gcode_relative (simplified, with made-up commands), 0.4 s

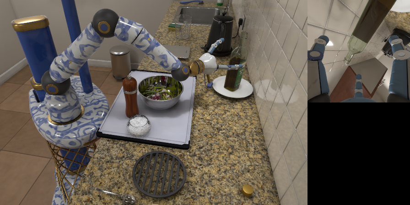R 355 665 193, 1 100 -7, -100 1 0, 142, tips 0 -82 146, 71 41 147, -71 41 146. Camera 944 -97 665, -66 43 -62, 55 83 -1

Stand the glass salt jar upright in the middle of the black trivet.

G91 G1 X2.6 Y-31.9 Z54.6 A-5.0 B0.1 C-0.4 S142.1
